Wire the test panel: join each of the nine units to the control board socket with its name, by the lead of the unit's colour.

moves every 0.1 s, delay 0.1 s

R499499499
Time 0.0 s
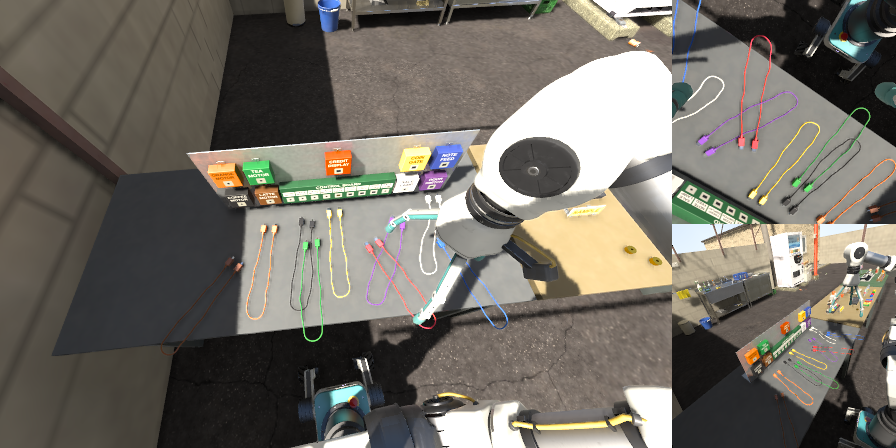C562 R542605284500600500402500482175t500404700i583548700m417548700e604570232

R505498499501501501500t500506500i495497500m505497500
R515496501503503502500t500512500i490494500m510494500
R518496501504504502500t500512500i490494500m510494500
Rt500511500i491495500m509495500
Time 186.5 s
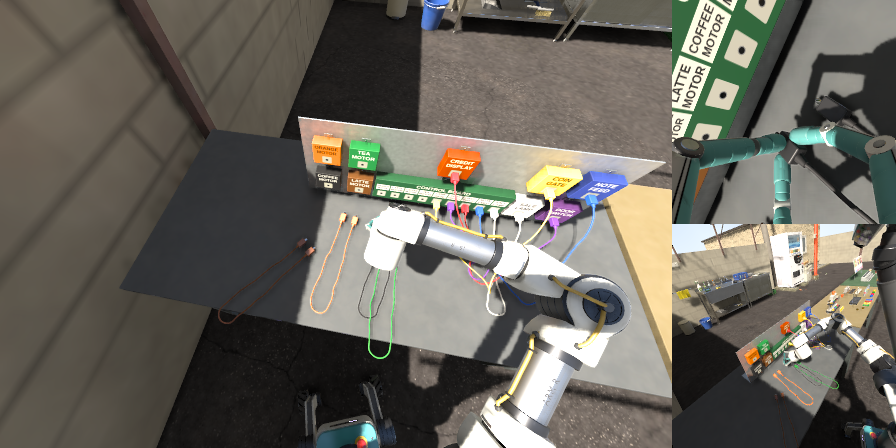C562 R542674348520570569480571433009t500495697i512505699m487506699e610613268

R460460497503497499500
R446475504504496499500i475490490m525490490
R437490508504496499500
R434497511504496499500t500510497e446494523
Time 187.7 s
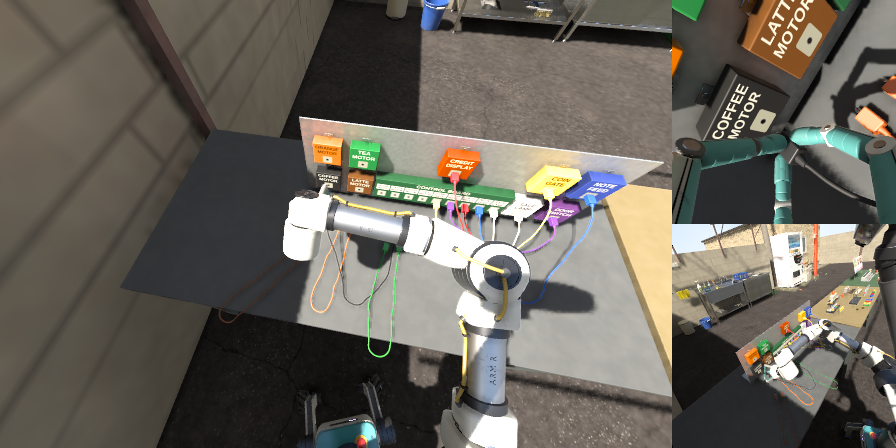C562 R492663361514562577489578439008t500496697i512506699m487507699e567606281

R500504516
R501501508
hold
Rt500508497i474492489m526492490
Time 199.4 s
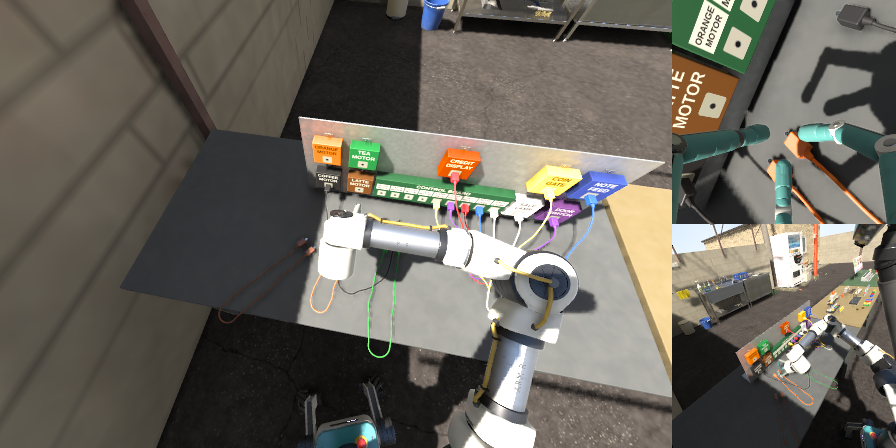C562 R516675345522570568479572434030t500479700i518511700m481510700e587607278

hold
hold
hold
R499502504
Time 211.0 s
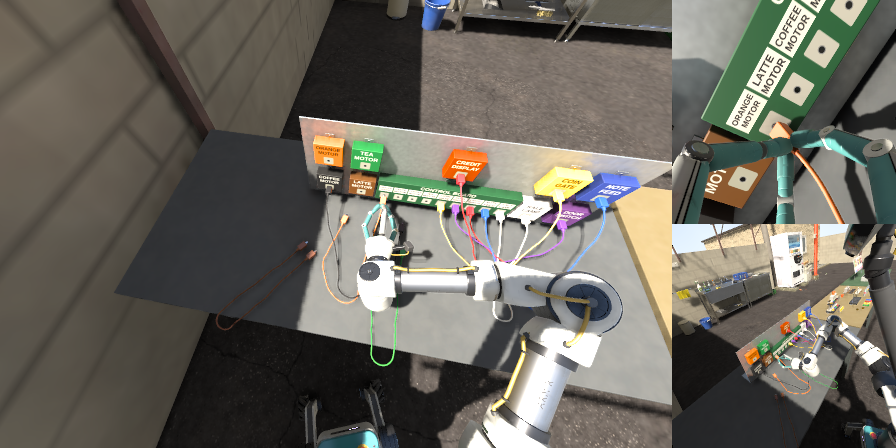C562 R537665353517519597498598481007t500503696i510508700m490509700e605611269

hold
hold
hold
R503496508i494495498m507494498
R501497504i500500501m500500501
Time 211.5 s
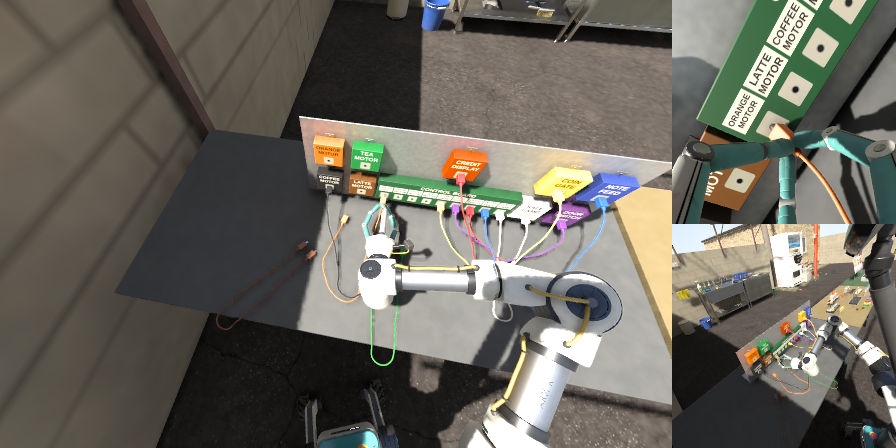C562 R537665354516519597498598481009t500504696i510510700m489511700e605612269

R500498501t500499500i501500500m499500500
R499499500t500498500i502500500m498500500
R499500500t500497500i503500500m497500500
R499499500t500496500i504501500m496501500
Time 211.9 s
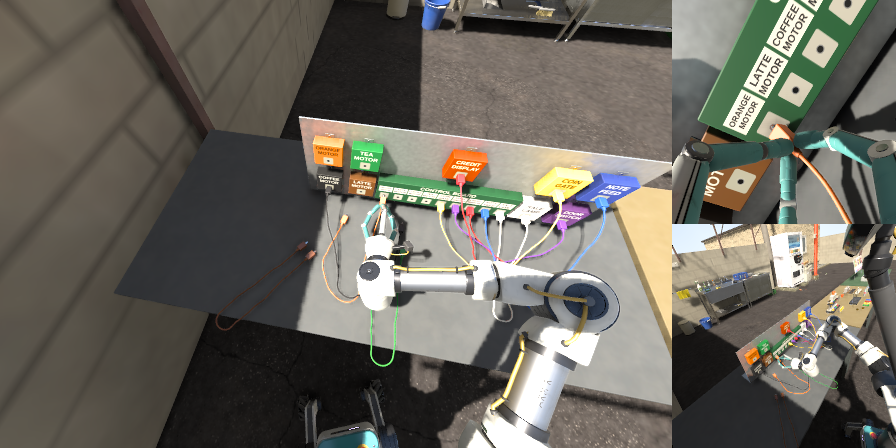C562 R537665353517518597497598482010t500502696i511511699m488511700e604612269

R499498499t500482502i509503500m491503500
R499497498t500474503i510503500m488503500
R499496497t500481502i507501500
R499495496t500493501i501499500m498499500
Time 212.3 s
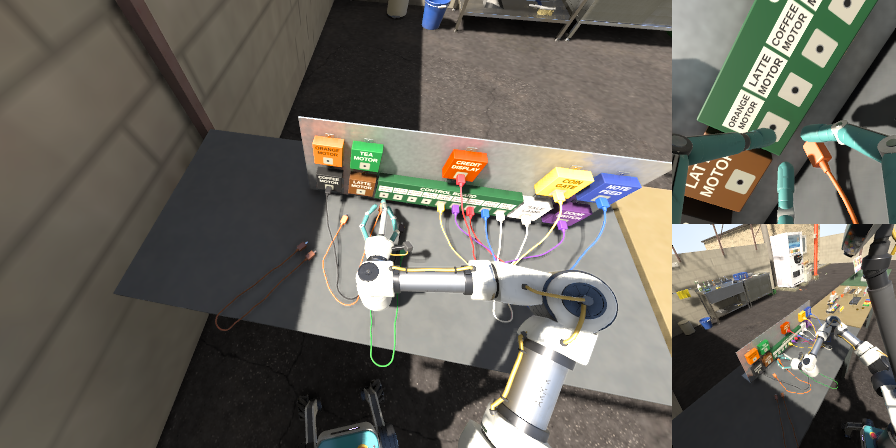C562 R537665352517518597497598483037t500478699i521514700m476514700e604612269

Ri498498500m504497500
R499496497i497498500m506497499
R498496497
R498496496m502499500
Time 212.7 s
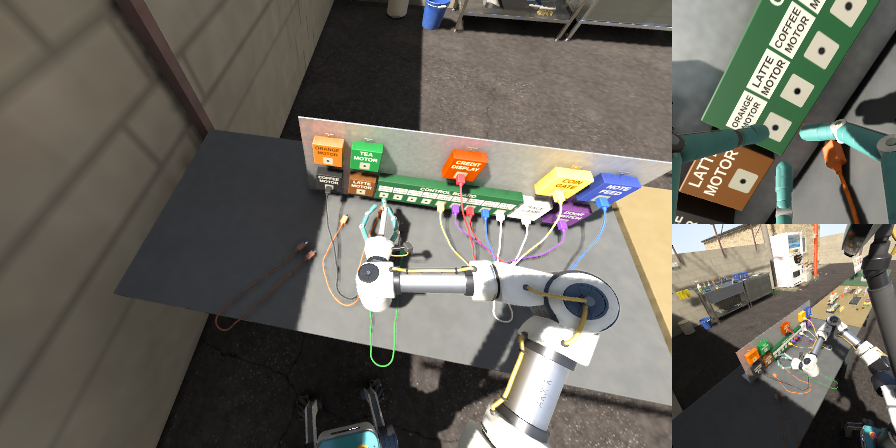C562 R536664352517518597497598483031t500478699i519511700m481512699e604611269

hold
R499497497499500500500
R499498497495500501500e505496497
R499499497489500502500
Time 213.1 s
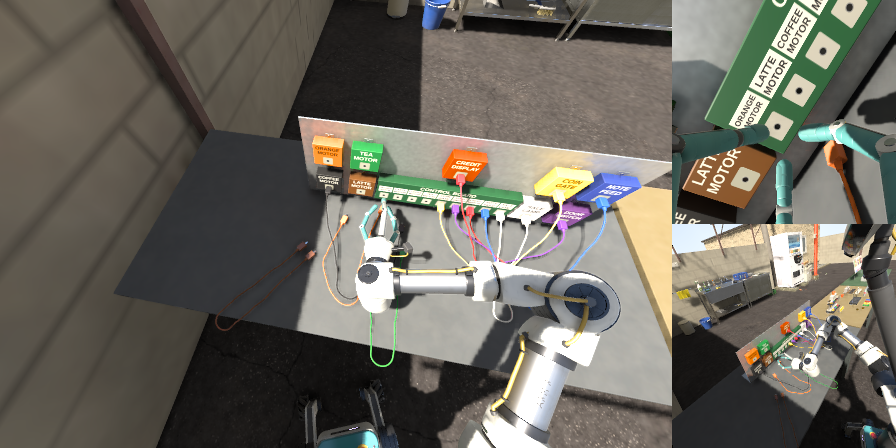C562 R536663351517519597497598481031t500478699i519511700m482511700e604611268

R499499498485500503500
R499499498484500503500
R499499497488500503500
hold
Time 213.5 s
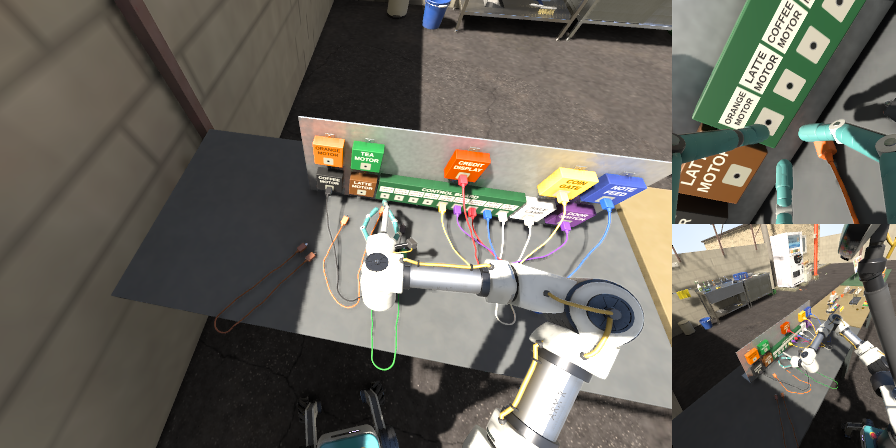C562 R536663348516535592494594465031t500478699i519511700m482511700e607607264

hold
hold
hold
R500501501496505501500
R501505503492510502500
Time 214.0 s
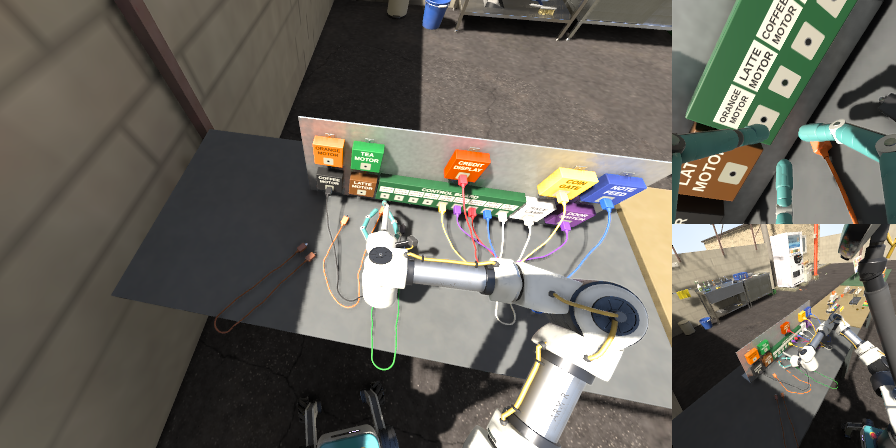C562 R536664348516537591493593463031t500478699i519511700m482511700e607607264

R501508504488515503500
R500509504487516504500
R501509504488516504500
R501508504489515504500
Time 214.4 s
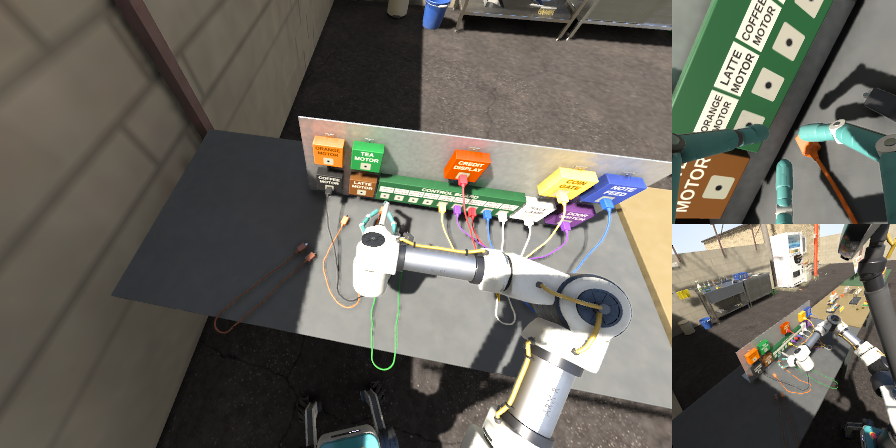C563 R538667349528550582483587453031t500478699i519511700m482511700e600607268

R500505502492510502500
hold
hold
R500499499500501500500
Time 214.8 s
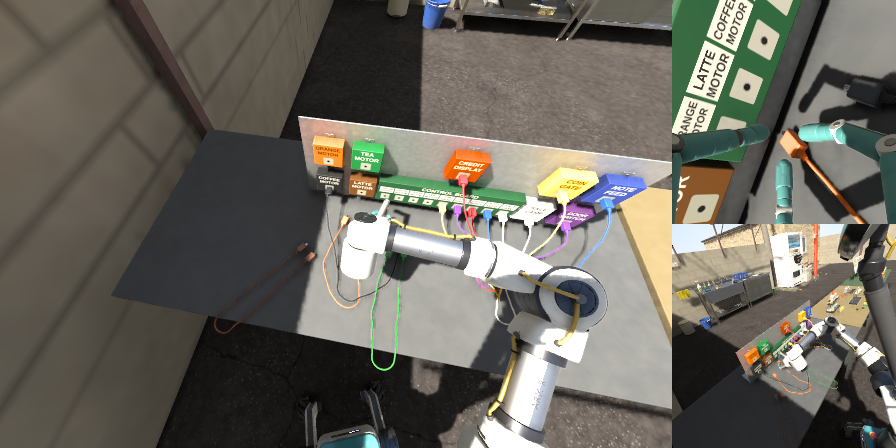C563 R539670350536557574476582448031t500478699i519511700m482511700e596608270

hold
hold
R497502504500501500500
R496507509501502501500
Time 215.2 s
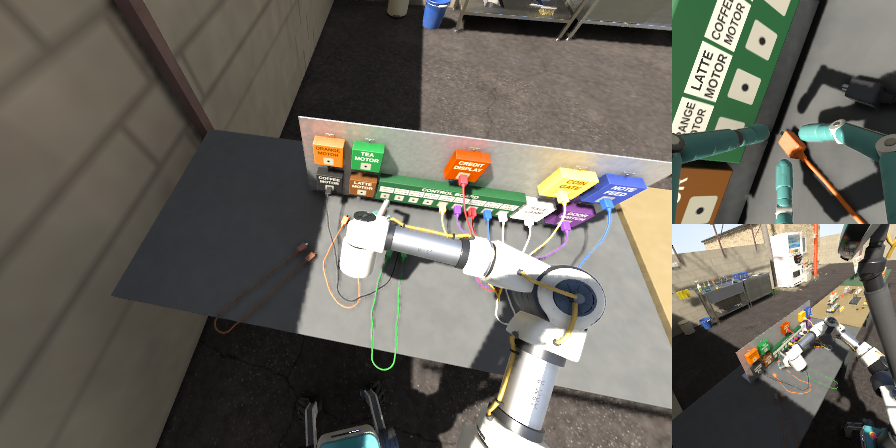C563 R539670350536557573475582448031t500478699i519511700m482511700e596608271

R496514510e491507507
R498519507
R501515506
R503509507
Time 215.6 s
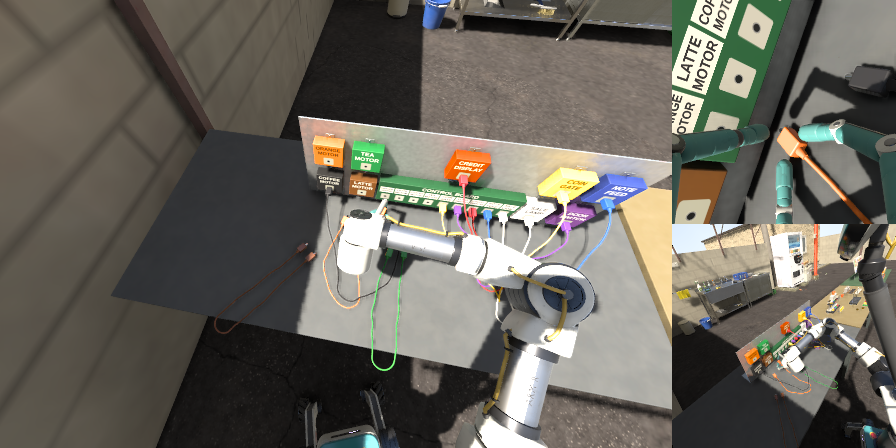C563 R538675352537557573474582449031t500478699i519511700m482511700e593610272

R503503506
hold
Rm499502500
Ri501503501m499503500
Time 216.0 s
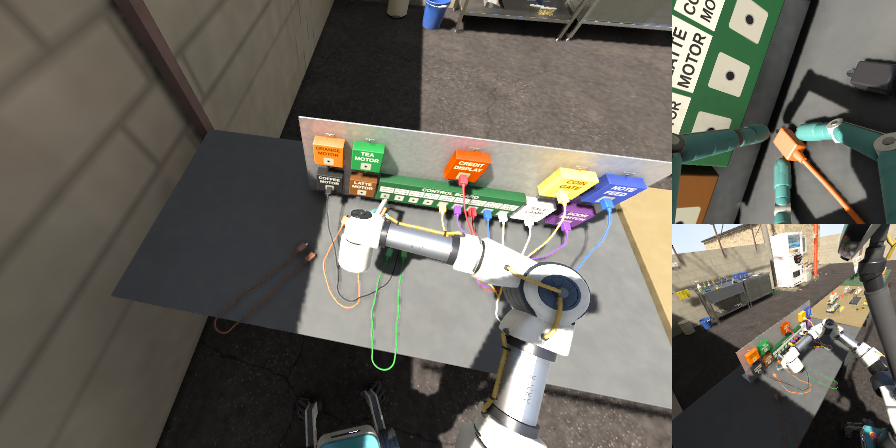C562 R539676355537557573473582449028t500478699i518508699m482509699e593611273

R501501500i501504501m498503500
Rm498504501
Rt500504500i496500501m503500501
hold
Rt500504500i496499500m504499500
Rt500504500i495499500m505499500
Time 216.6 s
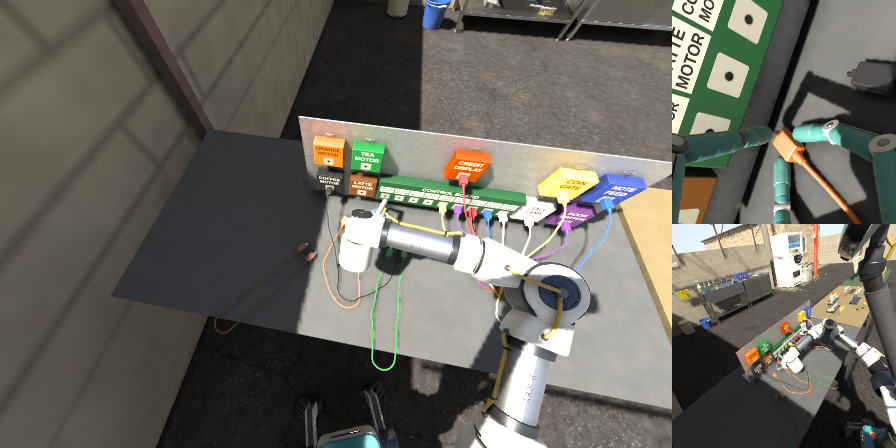C562 R539677355537557573473582449021t500482699i515506699m484507699e594611273

Rt500504500i495499500m505499500
Rt500504500i499502500m500502500
Rt500504500
Rt500504501
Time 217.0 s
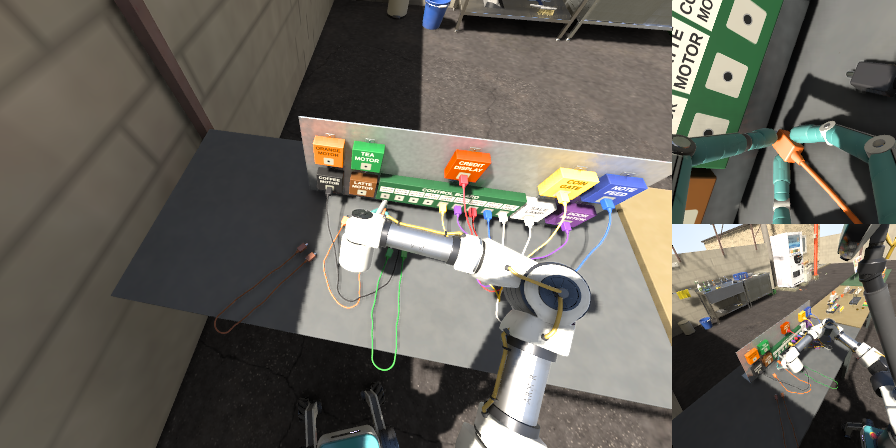C562 R539677355537557573473582449016t500487699i514506699m485506699e594611273

Rt500504500
Rt500505500
Rt500506499
Rt500503499i496500499m504500499
Rt500508496i487494496m513495496
Rt500514494i479489492m521490492
Rt500517493i477488490m523489491
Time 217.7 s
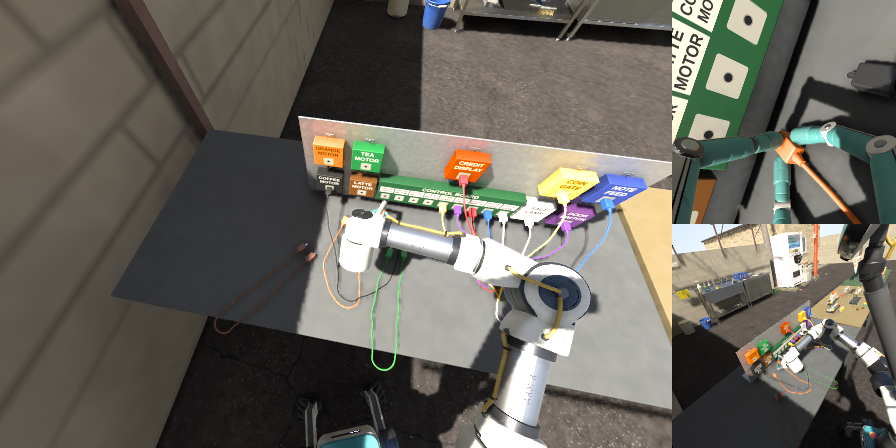C562 R539677355537557573473582450009t500494698i512505699m486505699e594611273

hold
Rt500515494i478490491
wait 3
R498495497
R497486494
R496478488501496499500t500514495i477491490
R497471481504490498500
R497470475506483497500t500512495i477490490m523490490
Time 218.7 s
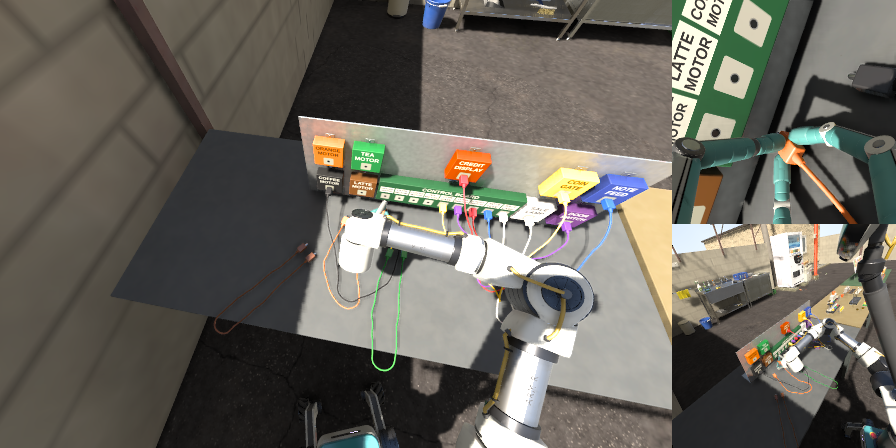C563 R539672352536557574475582449009t500495698i512506699m486506699e596608270

R497470472508480497500
R497472478507481498500e536494476
R498474489506485498500e528497481
R499479502504491499500e517498488
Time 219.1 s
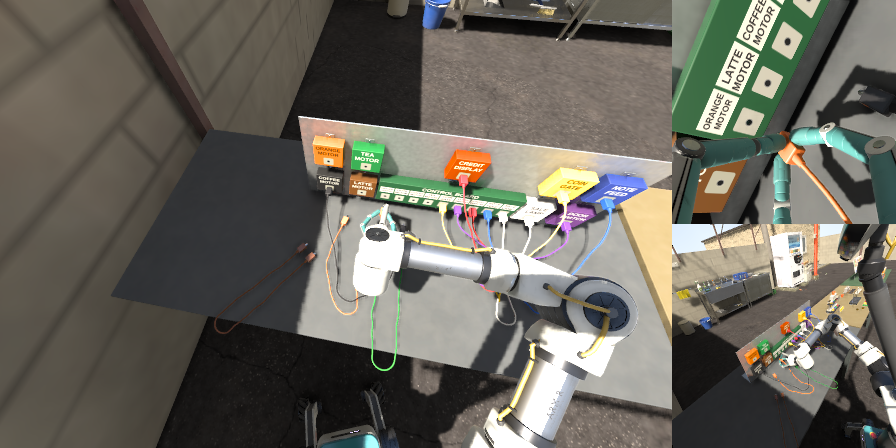C562 R537663346520549585488587452009t500496698i512506699m486506699e607605263

R501487511502495499500
R501493513t500511496i476490489m524490490
hold
R500499504
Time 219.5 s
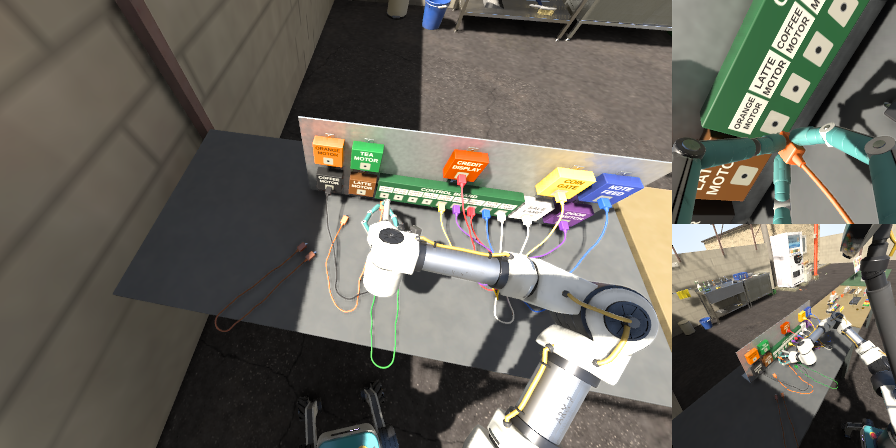C562 R536660350515547587492588454009t500496698i511506699m486506699e609607263

hold
Rm525491489
hold
hold
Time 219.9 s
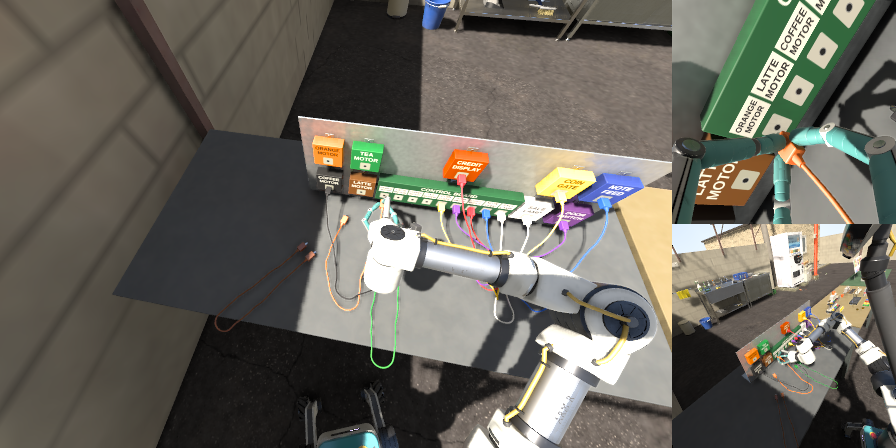C562 R537660351515547587492588454009t500496698i512506699m487506699e609607263

R501499502499500500500t500510496m524491490
R502500505497500501500
R502500507
R502500506
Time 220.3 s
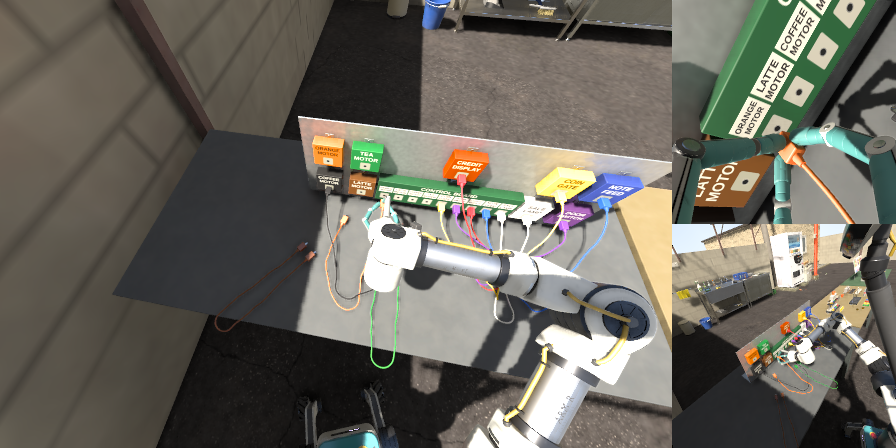C562 R537660352515548586492588453009t500495698i512506699m487506699e609607263

R501499505
R500499505t500510497i475491489m525492490
R500498505
R500498504
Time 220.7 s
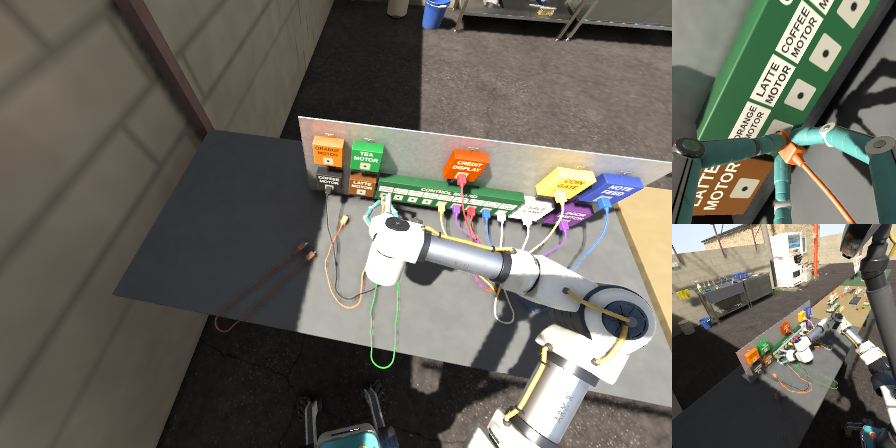C562 R538660354515550586491587451009t500495698i512506699m487507699e610608263

R501498504
R502499504
hold
R501499503t500507497i475491489m524490490
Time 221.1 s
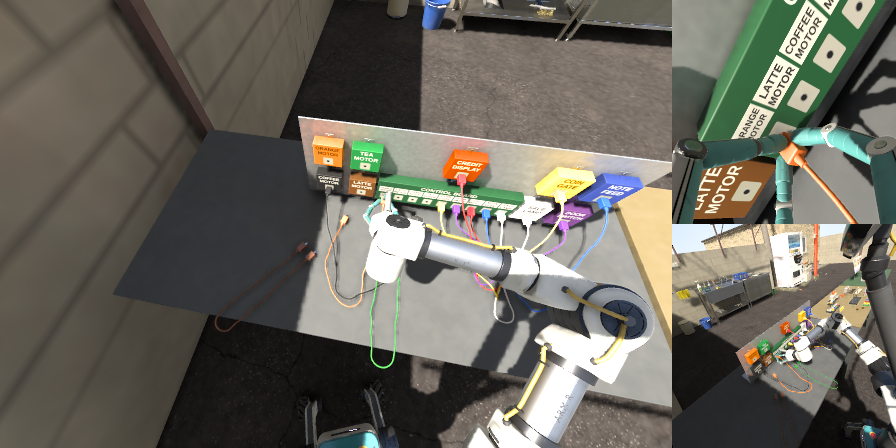C562 R538660355515550586491587451009t500497698i512507699m487508699e610608263

hold
hold
R501499505
R502499507
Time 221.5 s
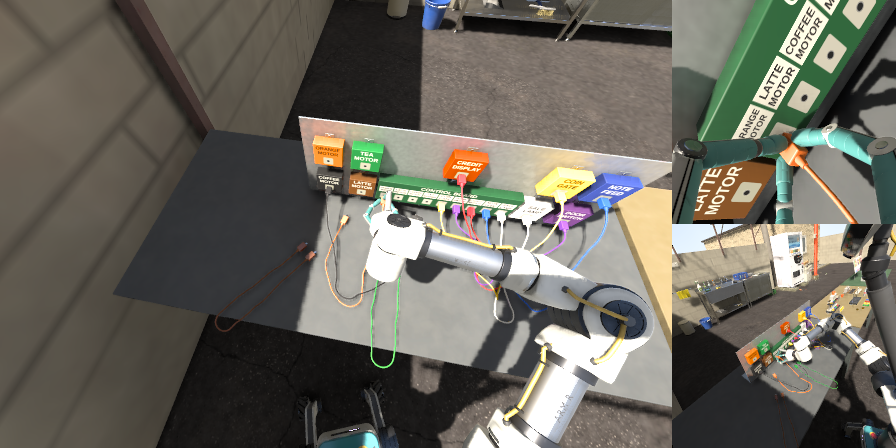C562 R538660355515550585491587451009t500497697i512508699m487508699e610608263

R502499508
R502499508t500505499
hold
hold
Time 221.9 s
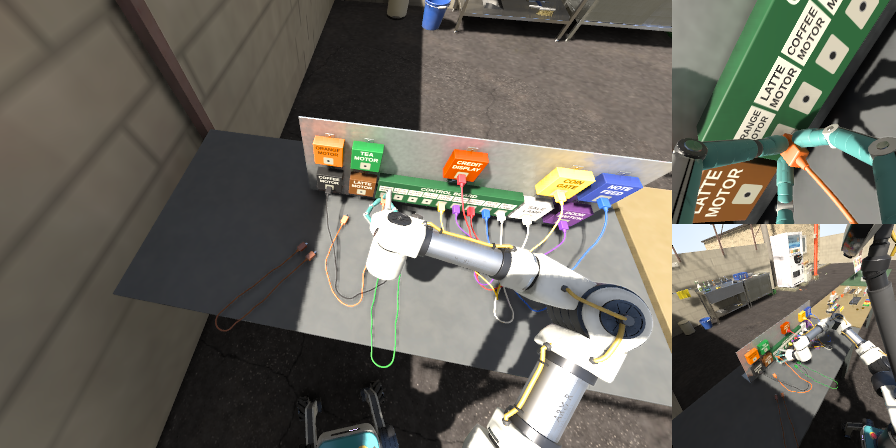C562 R538660357515550585491587451009t500498697i511509698m487509698e610608264

hold
R501500504t500503499i481492493m519491493
R500499501t500501500i493497498m507497498
R500499500t500499500i501500500m499500500
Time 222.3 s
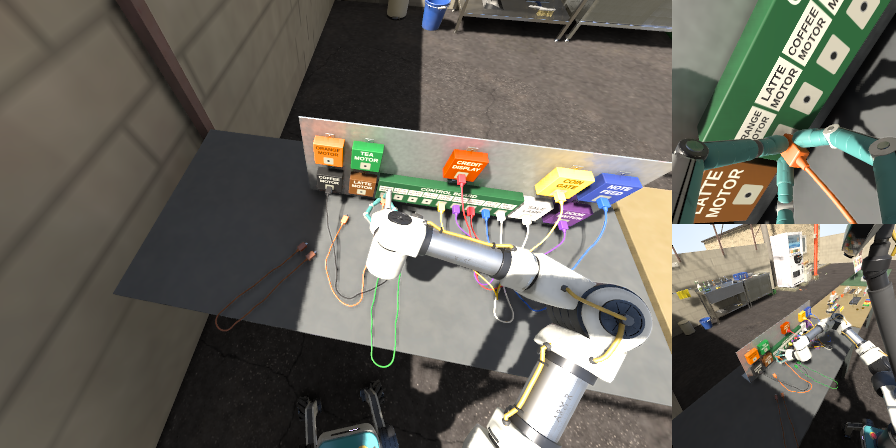C562 R538660357515550585491587451010t500498697i512509698m486510698e610609264

R499499499t500499500i501501500m499501500
Rt500498500i501501500m499501500
R499499497t500497500i501501500m499501500
R498500493503501499500t500491501i505502500m495503500e497498501
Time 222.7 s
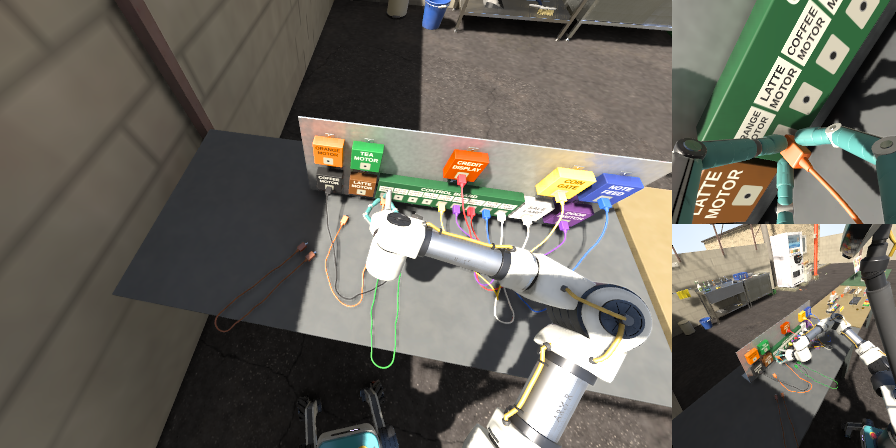C562 R538660356515550586491587451015t500496697i514510699m484511699e610608263

R497503489505500499500t500485501i507503500m493503500
R496506484507500498500t500487502i506502501
R495507483508500498500t500492501i502500501m498500501
R496508483508500498500t500497501i499498501m501499501
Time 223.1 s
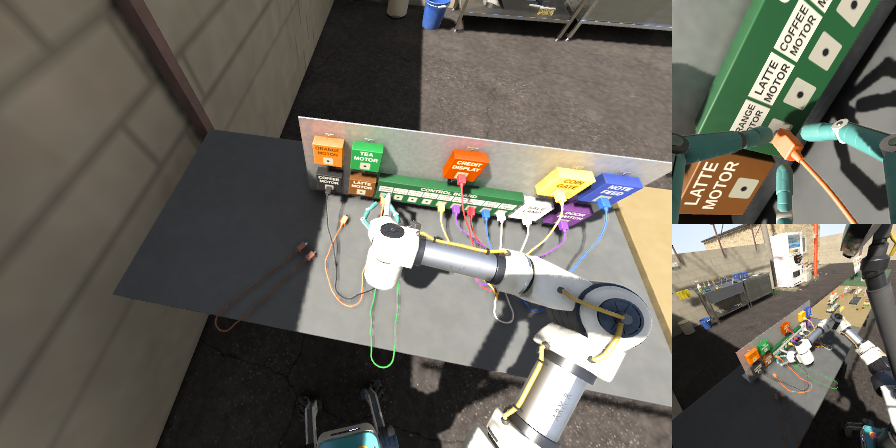C562 R537662353516544589492590457034t500480699i521513699m477514699e609608264

R496506485507500499500t500498500i498498500m503498500
R497503489505500499500m504498500
hold
Rm501499500
